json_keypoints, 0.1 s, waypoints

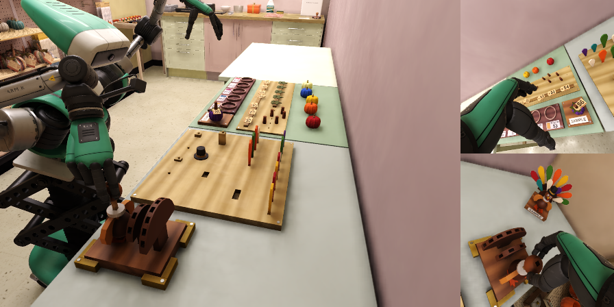R 376 -493 142, 0 5 -100, 32 -95 -5, 33, tips 15 22 124, 24 70 125, 6 71 124, -10 43 55, -22 42 50. L 520 196 311, 0 0 -100, -100 0 0, 96, tips 15 12 123, 21 -106 124, 4 -106 125, -13 -107 122, -28 -104 102. Base. Camera 600 -956 502, 2 86 -52, 100 -1 2
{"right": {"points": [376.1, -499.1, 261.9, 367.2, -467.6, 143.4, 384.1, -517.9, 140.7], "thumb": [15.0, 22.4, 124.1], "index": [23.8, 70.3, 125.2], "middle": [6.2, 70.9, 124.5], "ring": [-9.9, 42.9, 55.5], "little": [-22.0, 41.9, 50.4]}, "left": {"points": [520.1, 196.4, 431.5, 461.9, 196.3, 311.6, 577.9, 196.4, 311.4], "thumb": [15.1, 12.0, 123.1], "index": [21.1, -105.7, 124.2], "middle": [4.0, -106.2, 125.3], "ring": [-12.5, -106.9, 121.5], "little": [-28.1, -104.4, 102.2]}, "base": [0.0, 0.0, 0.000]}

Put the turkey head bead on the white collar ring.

{"right": {"points": [379.2, -501.5, 244.4, 368.9, -475.9, 126.1, 382.8, -511.3, 123.4], "thumb": [16.5, 37.7, 120.3], "index": [22.6, 62.4, 123.5], "middle": [6.2, 63.8, 122.8], "ring": [-10.0, 42.7, 55.6], "little": [-21.3, 41.1, 50.9]}, "left": {"points": [519.2, 196.2, 431.7, 461.1, 196.1, 311.8, 577.1, 196.2, 311.7]}, "base": [0.4, 0.6, 0.000]}
